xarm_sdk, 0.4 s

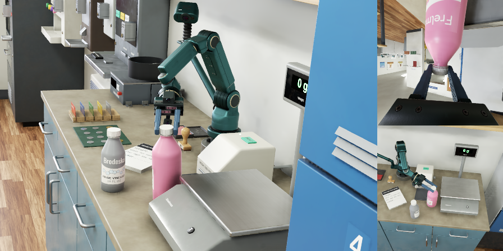R 319 309 215, 35 89 -28, -92 38 5, 37. Camera 798 1643 680, -36 -88 -30, -93 36 6
arm.set_servo_cartesian([318.5, 309.4, 214.5, 169.2, 73.2, -122.7])
arm.set_gripper_position(394)

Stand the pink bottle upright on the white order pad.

arm.set_servo_cartesian([306.8, 303.9, 208.2, 179.3, 75.0, -111.0])
arm.set_gripper_position(318)
